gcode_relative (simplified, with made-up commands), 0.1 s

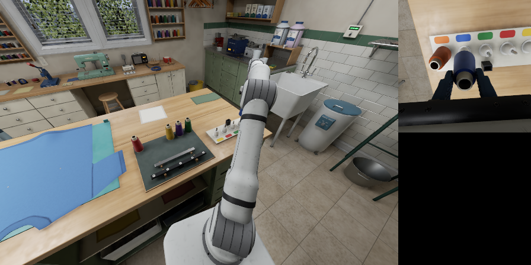R 595 -407 1089, -1 0 -100, -18 98 0, 39. Base. Camera 2 122 1531, 69 -25 -68, -34 -94 0

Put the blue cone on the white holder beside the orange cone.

G91 G1 X-0.7 Y0.1 Z-9.7 A0.0 B0.0 C0.0 S34.2
